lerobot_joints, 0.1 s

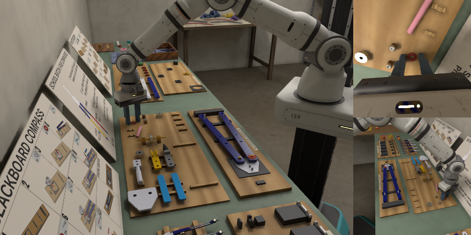R joints 58 58 73 1 49 52, 411 -564 13, 1 1 -100, 93 -36 0, 30. Torso joints 505. Base. Camera 1147 132 511, -74 -50 -44, -55 83 -1
{"j1.pos": 58.3, "j2.pos": 58.0, "j3.pos": 72.8, "j4.pos": 0.6, "j5.pos": 49.3, "j6.pos": 52.3, "grip.pos": 27, "t1.pos": 505.0, "forward.pos": 0.0, "left.pos": 0.0, "turn_left.pos": 0.0}

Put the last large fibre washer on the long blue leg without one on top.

{"j1.pos": 58.3, "j2.pos": 58.1, "j3.pos": 72.7, "j4.pos": 0.6, "j5.pos": 49.3, "j6.pos": 52.4, "grip.pos": 17, "t1.pos": 505.0, "forward.pos": 0.0, "left.pos": 0.0, "turn_left.pos": 0.0}
